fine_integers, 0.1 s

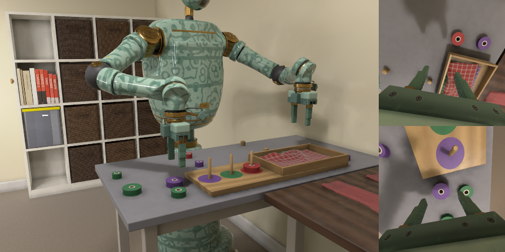R 439 -387 865, 0 -1 -100, 97 -26 0, 75. L 517 187 919, -1 -1 -100, 97 -24 0, 62. Base. Camera 1180 -948 1155, -75 63 -20, 64 77 -2
43855,-38661,86513,24888,19094,-125,7489,51679,18665,91855,24745,19347,-122,6192,0,0,0

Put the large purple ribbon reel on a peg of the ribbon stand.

43622,-39173,85825,24874,19073,-128,7489,51689,18682,91854,24752,19348,-135,6192,1,-2,0
